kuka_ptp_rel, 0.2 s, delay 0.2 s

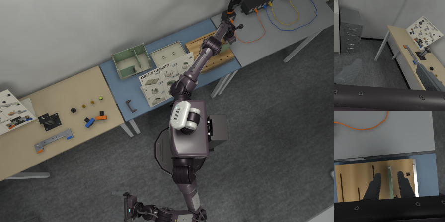R joints 59 131 -147 53 -22 36 13, -342 -743 969, -31 -15 -94, -43 90 0, 32. L joints -26 45 68 143 -74 -10 -67, 425 371 1180, 90 -13 -41, 2 -94 33, 110. Torso joints 762. Base. Camera 173 215 2406, -2 -27 -96, -100 1 2

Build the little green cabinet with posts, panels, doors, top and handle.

R: PTP_REL {A1 3.32, A2 -0.02, A3 -0.12, A4 -1.88, A5 -2.30, A6 -1.21, A7 -2.49}
L: PTP_REL {A1 -0.01, A2 -0.07, A3 0.01, A4 0.03, A5 0.00, A6 0.00, A7 -0.04}
